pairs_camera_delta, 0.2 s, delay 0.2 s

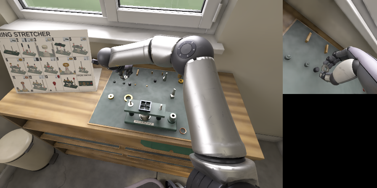R -80 -88 663, 0 62 78, 54 -65 52, 15, tips 12 24 104, 20 52 106, 6 53 105, -8 34 50. Base. Head -20 51. Camera 1349, 0 -62 -78

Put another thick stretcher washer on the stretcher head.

position x=+62 y=+34 z=-89 rotation rx=+0.1 ry=+6.9 rz=+8.4 grip=-15 thumb thumb_x=+0 thumb_y=+7 thumb_z=-2 index index_x=-1 index_y=-4 index_z=-1 middle middle_x=+0 middle_y=-2 middle_z=-1 ring ring_x=+0 ring_y=+1 ring_z=-1 | base forward=+0 left=+0 turn_left=+0.0
